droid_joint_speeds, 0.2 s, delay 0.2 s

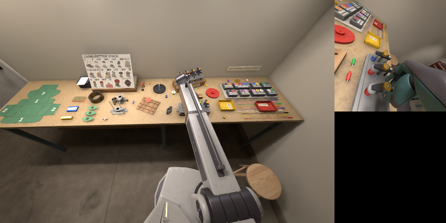R joints -28 87 198 -31 -108 121, 648 205 975, -1 0 -100, -13 -99 0, 21, tips 15 28 122, 24 64 123, 5 64 123, -8 28 65, -17 31 57. Torso joints 709. Base. Camera 23 197 1678, 54 19 -82, 34 -94 0

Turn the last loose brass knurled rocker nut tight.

[0.05, -0.02, -0.210, -0.03, 1.21, -1.62, 0.70, 0.000, 0.001, -0.002, 0.000, -0.003, -0.005, 0.000, 0.000, 0.000, 0.001, 0.000, 0.012, 0.000, 0.000, 0.000, 0.000, 0.000, 0.000, 0.00]
